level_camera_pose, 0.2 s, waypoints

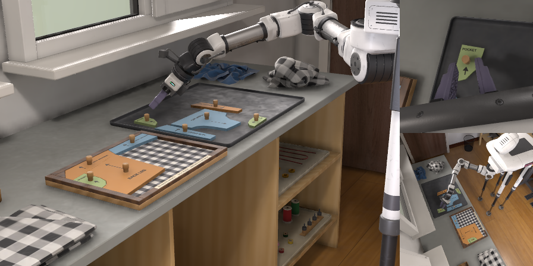R -154 597 1983, -66 74 13, 19 0 98, 28. Base. Camera 670, -1 33 94, 100 3 0
R461649746434574513519500598028 B500500500

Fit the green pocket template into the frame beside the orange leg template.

R457655746434574513519500598028
